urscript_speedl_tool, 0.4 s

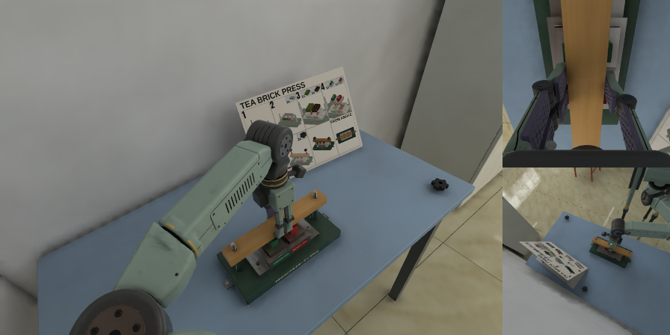R -2 544 415, 0 100 0, -56 0 83, 39. Base. Camera 665, -8 65 75, 99 12 0

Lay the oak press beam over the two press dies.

speedl(in_tool([0.000, 0.000, 0.001, 0.00, 0.00, 0.00]), a=5)
rq_move(141)
set_base([0.000, 0.000, 0.000])
